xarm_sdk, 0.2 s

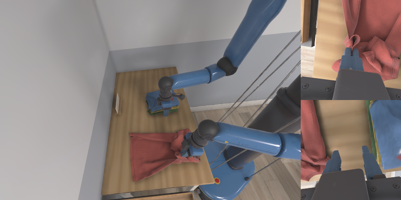R 464 -160 122, 0 0 -100, -1 -100 0, 45. L 418 105 120, 30 2 -95, -2 -100 -3, 3. Base. Camera 563 336 815, -2 -65 -76, -99 11 -6
right.set_servo_cartesian([464.0, -159.5, 122.0, 179.8, 0.1, -0.3])
right.set_gripper_position(409)
left.set_servo_cartesian([418.3, 105.4, 120.3, -178.3, -17.5, -1.8])
left.set_gripper_position(28)
base.move(0.0, 0.0, 0.0)

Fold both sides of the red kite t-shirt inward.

right.set_servo_cartesian([464.4, -159.6, 121.8, 179.8, 0.1, -0.3])
left.set_servo_cartesian([418.8, 76.6, 114.1, -174.0, -14.4, -6.0])
left.set_gripper_position(14)
base.move(-0.1, 0.0, 0.0)
